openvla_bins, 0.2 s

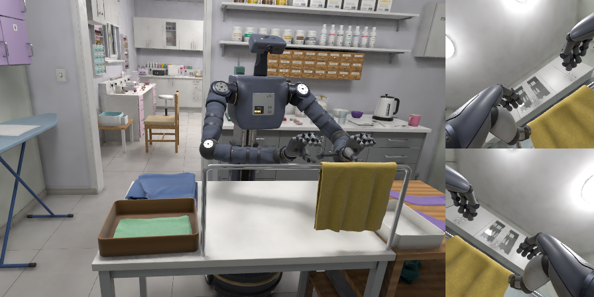R 321 13 973, 25 38 -89, 12 -93 -36, 47, tips 15 16 124, 21 77 126, 4 78 125, -12 78 122, -27 80 109. L 491 14 991, -2 38 -93, 2 93 38, 46, tips 15 -16 124, 21 -77 125, 4 -77 125, -13 -78 122, -27 -80 109. Base. Camera 614, 4 -95 -31

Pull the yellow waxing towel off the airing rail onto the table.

129 130 125 127 127 129 123 128 128 128 128 128 128 128 128 128 128 128 128 128 128 128 129 129 124 126 128 127 123 128 128 128 128 128 128 128 128 128 128 128 128 128 128 128 128 128 128
